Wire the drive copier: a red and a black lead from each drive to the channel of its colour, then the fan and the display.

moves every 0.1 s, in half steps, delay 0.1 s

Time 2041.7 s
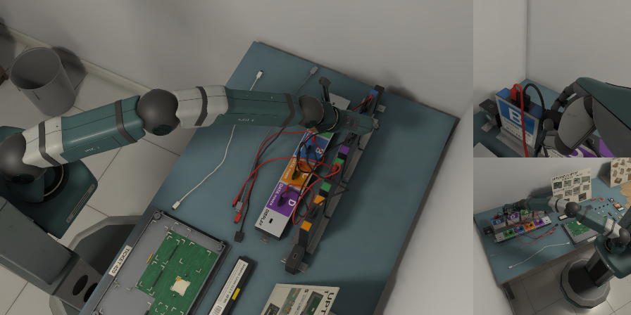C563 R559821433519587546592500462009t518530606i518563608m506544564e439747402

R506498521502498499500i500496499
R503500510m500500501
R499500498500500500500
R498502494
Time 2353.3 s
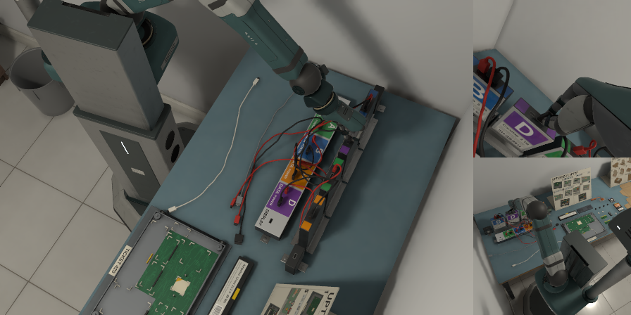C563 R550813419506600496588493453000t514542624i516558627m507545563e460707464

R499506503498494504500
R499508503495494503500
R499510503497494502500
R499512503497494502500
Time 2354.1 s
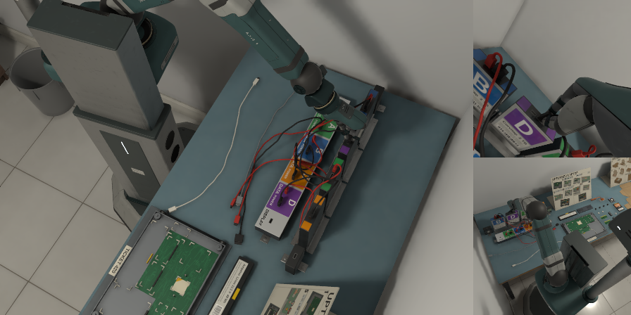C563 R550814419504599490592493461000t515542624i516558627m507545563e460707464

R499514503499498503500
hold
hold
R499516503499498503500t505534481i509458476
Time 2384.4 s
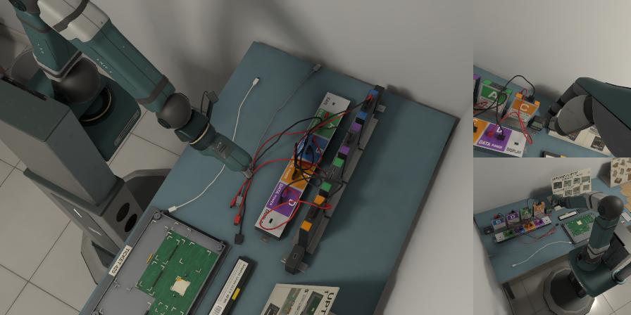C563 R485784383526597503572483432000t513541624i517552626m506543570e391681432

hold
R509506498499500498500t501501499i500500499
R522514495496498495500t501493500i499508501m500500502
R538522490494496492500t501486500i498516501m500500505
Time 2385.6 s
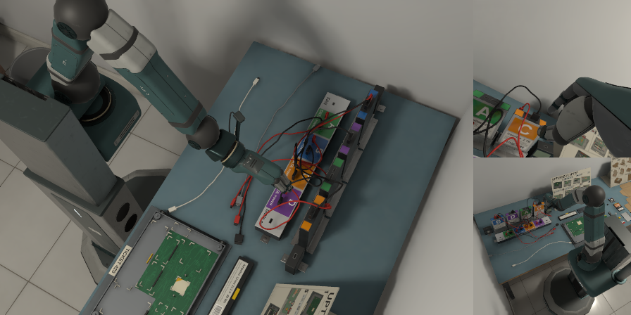C563 R505796378539592495572466439015t515526624i515568626m506543574e414688421

hold
R500500500
hold
hold
R515504490499496511500
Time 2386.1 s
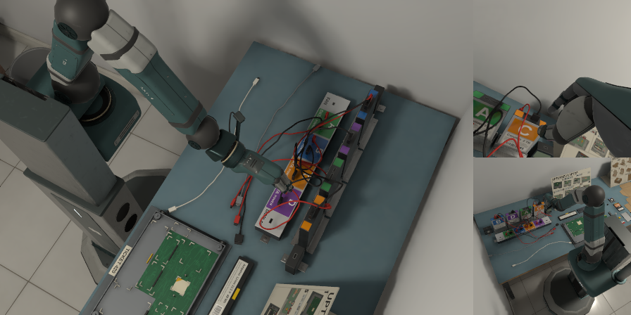C563 R505796378540592495572466439014t515526624i515568626m506543574e414688421

R532508482499492524500
R544510475497488531500
R546510474496484534500
R541510475498484532500
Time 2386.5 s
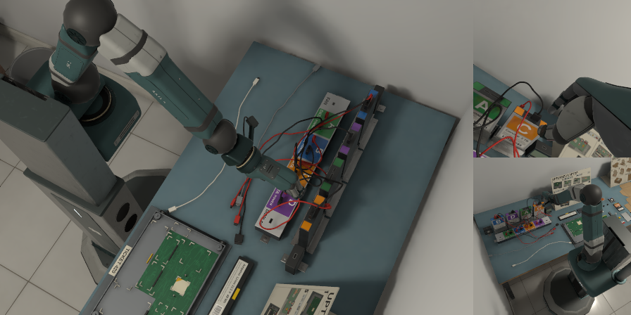C563 R512798373520598496582481447014t515526624i515568626m506543574e420691418

R537508478498486527500
R523506487500492516500
hold
hold
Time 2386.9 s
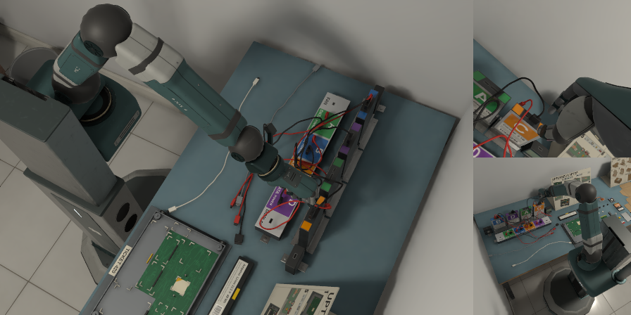C563 R517800370508600497587492452014t515527624i515568626m506543574e424695415

hold
R513492500502500503500t500501500i500499500
R528484500505500506500
R542476502506498508500
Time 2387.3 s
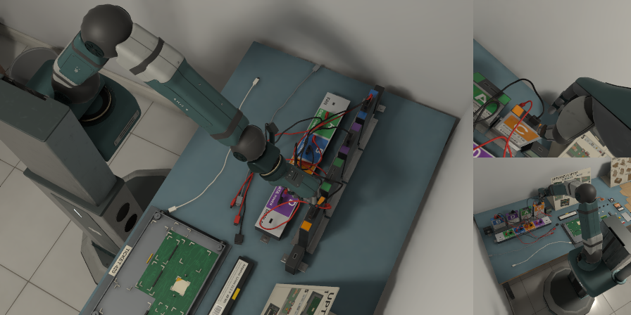C563 R519798371506600499588494452013t515527624i515568626m506543574e426696415

R557474503507496509500
R575484501506492513500
R588498498502486519500
R580524500501482520500
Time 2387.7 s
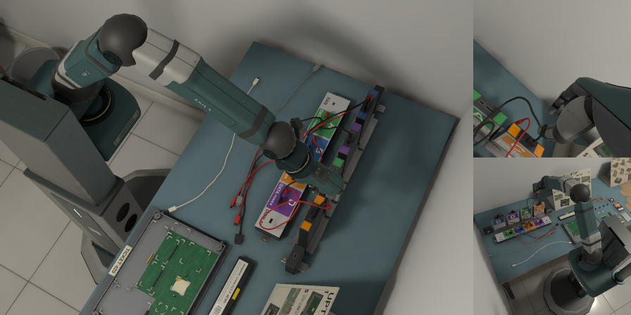C563 R534795371495600502590506458013t515527624i515568626m506543574e436704413

R564544503499480521500
R537556504499482518500
R512560506498486514500
R499552506500490510500
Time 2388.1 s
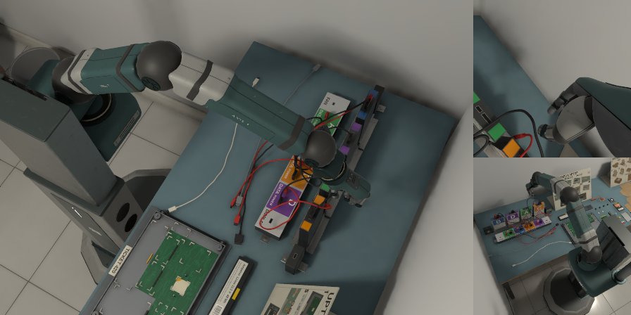C563 R542806371480598501593519470013t515527624i515568626m506543574e447719409

R495538507501494507500
R495522504501496504500
Ri500499499
hold
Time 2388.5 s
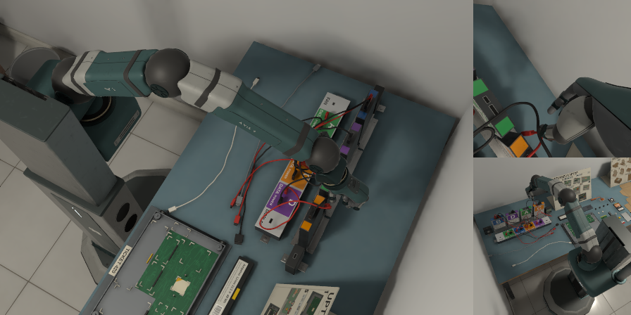C563 R541811372476597500593523473012t515528624i515567626m506543574e449722409

hold
R502484499499502496500t500504500i500496500
R503468498499504493500t501511497i501489497m500500499
R503452495501508492500t500503500i500496500m500500501
R500444497500510490500t501514496i502486496m500500499
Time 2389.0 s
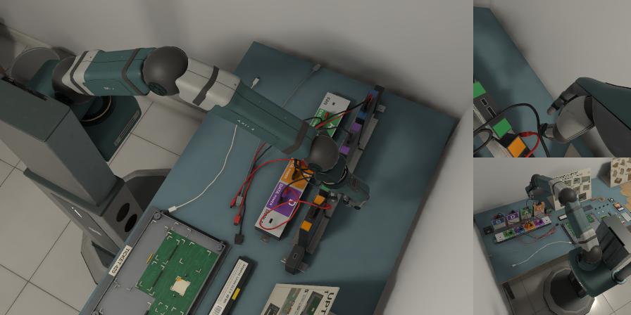C563 R541807372480598500594519471003t515534623i516560624m506543574e447718410

R482440507502512486500t500496501i500504501m500500501
R458446518502516483500t501511496i502489496m500500498
R435470531504518479500t500493502i499508502m500500501
R425500537504518479500
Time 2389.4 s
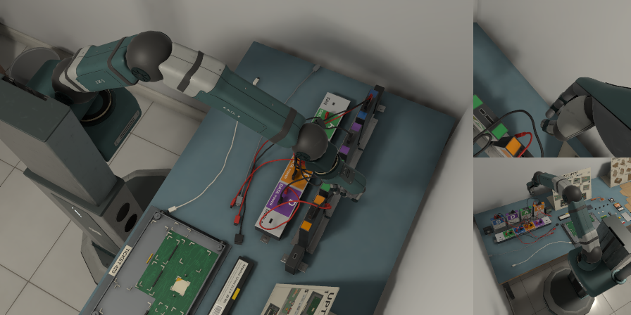C563 R536795374491600503592509461000t516539622i517554623m506543573e436704414

R435538534504514486500t499492503
R458566524506510495500
R496574508505500509500
R528568493502492519500
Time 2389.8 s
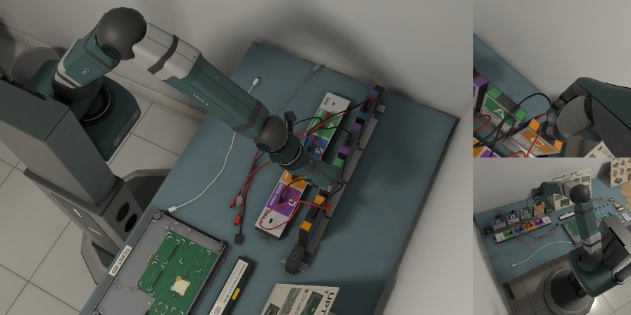C563 R525804380500600507588503453006t515532625i516562625m506543575e434701415

R549552484502486524500
R555536482502484524500
R549522484501486520500
R537514488501488514500
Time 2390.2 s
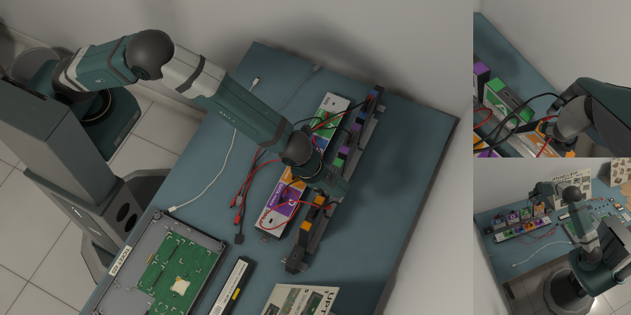C563 R534814377482598507591519462006t515531625i516562625m507543575e446716411

R521506494
hold
R500500500i499501501
R500500500500500500500
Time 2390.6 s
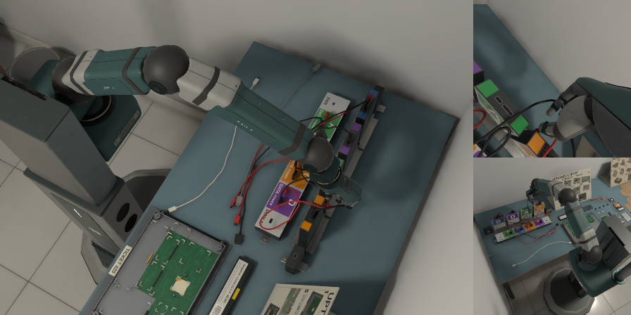C563 R538815376477597507591524466006t515531625i516562625m507543575e448720410

hold
hold
R498506491498498501500
R496514485
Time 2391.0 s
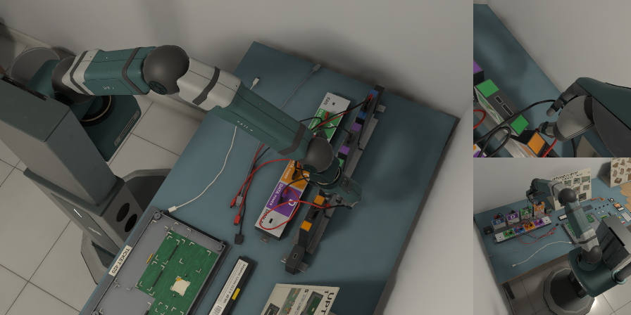C563 R538816376477597506591524466006t515531625i515562626m507543575e449720410

R495516484498498501500
R494510487
R494506489
R495504494
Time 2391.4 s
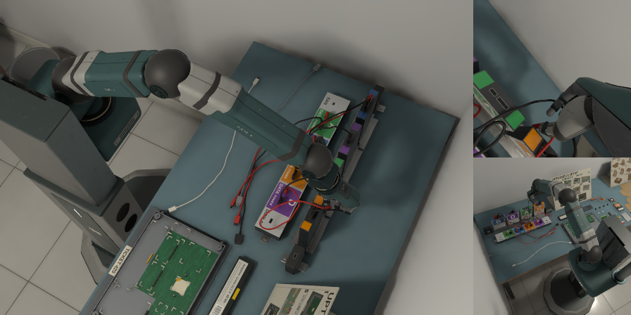C563 R537818373476597505591524467006t515531625i515562626m507543575e449722408

R498502497
R499500498500500500500
Rt500506500i501494500
R500500500
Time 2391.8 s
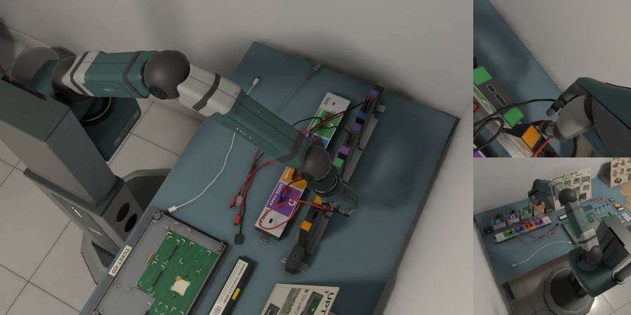C563 R536819372476597505591524466005t515532625i515562626m507543575e449722408

Rt500506500i501493500
Rt500506500i501493500
Rt500505500i501494500
Rt500506500i501493499
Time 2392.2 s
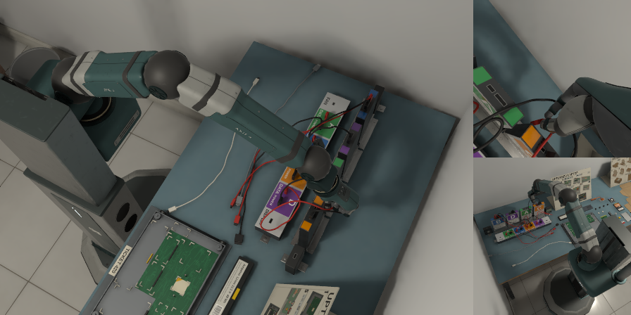C563 R536819372476597505591524466000t515538625i516554626m506543575e449722408

Rt500508499i501493498
Rt500507499i500496499
Rt500508497i501491497m500500499
Rt501513495i503485495m500500497
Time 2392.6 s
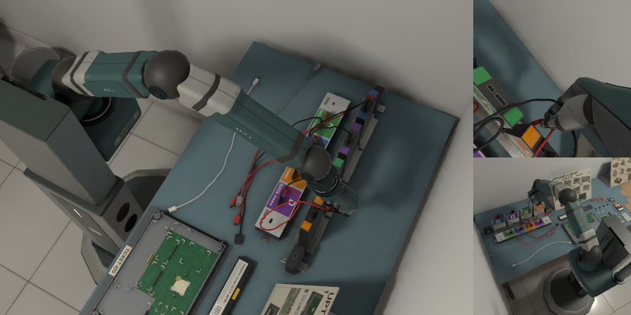C563 R536819372476597505591524466000t515540626i516555627m507543574e449722408

Rt501516493i503481493
Rm500500497
Rm500500497
Rm500500497
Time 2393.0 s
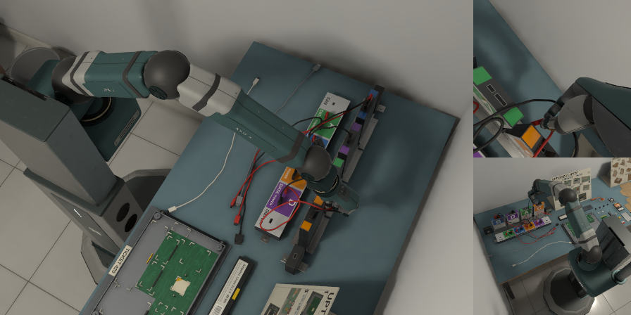C563 R536819372476597505591524466000t515538625i516553626m507543571e449722408

R498500501t501518494m500500497
Rm500500497
Rm500500497
Rm500500497
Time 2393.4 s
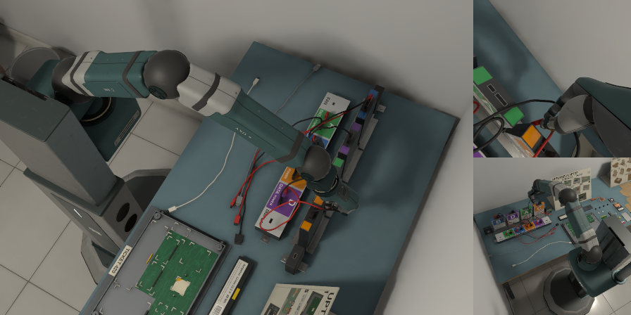C563 R536819372476597505591524467000t515539625i516553626m507544567e449721408

Rm500500497
R498500501m500500497
Rm500501498
hold
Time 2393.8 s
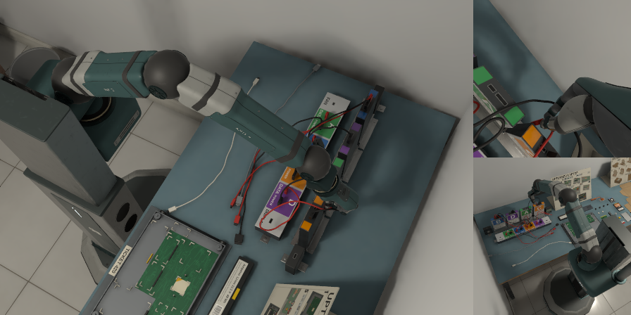C563 R536819372476597505591524467000t515539625i516553626m507544564e449721408

Rm500501499
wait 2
R502484499
R503468498500502497500
R494456502501508492500
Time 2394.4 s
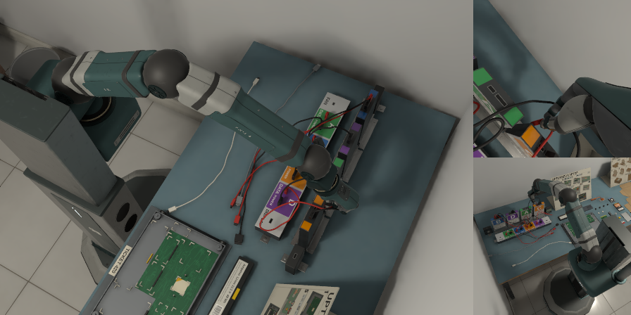C563 R536816372477597505591524466000t515539625i516553626m507545563e448720408

R481452508500512487500
R472458513499512486500
R472470513500510487500
R483484508
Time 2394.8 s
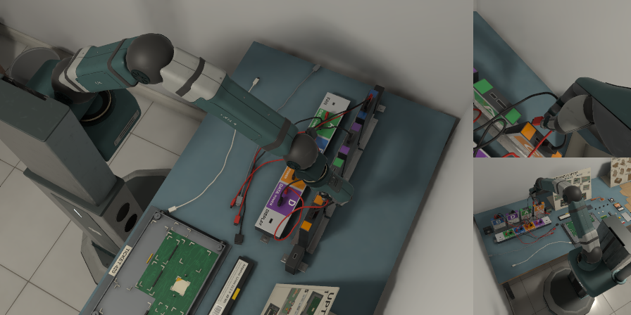C563 R532807374487599506590514458000t515539625i516553626m507545563e440709411

hold
hold
R500502500500500500500
hold
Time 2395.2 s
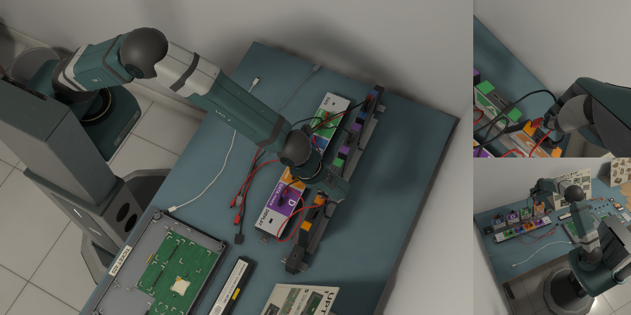C563 R531807374488599507590514458000t515539625i516553626m507545563e440708412

hold
hold
hold
R485492504499502496500
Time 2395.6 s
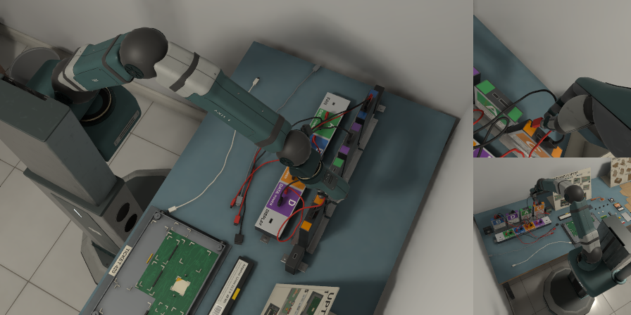C563 R531807374488599507590514458000t515539625i516553626m507545563e440708412

R469486507498504491500
R452478510496504488500
R439476513494506487500
R423480518496506488500
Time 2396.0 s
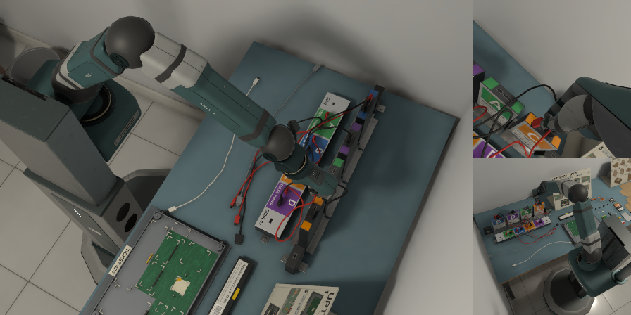C563 R522803376496600504589505455000t515539625i516553626m507545563e431699415

R410490526497504490500
R405504532498502494500
R405518535
R413534536
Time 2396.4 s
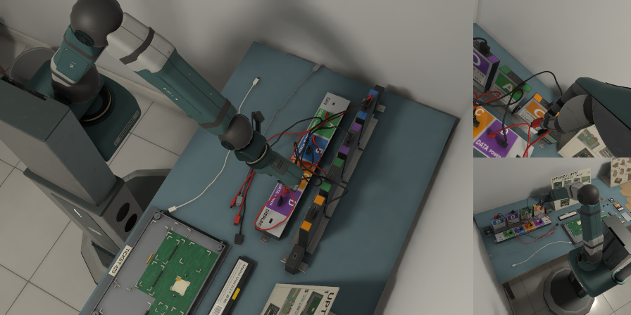C563 R503803383502600502588499453000t515539625i516553626m507545563e418690420

R421548535
R428560535
R432564534
R441558532
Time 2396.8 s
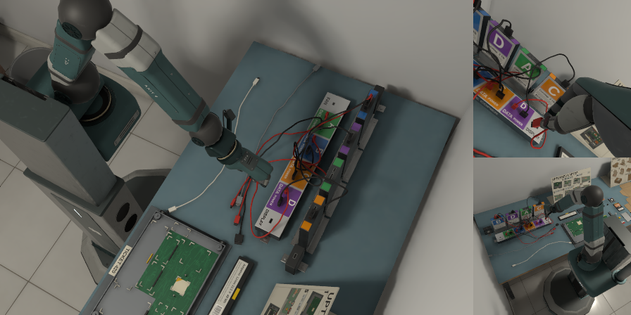C563 R487815390502600502588500453000t515539625i516553626m507545563e416689421

R452550526
R462540520
R471530515
R483516508
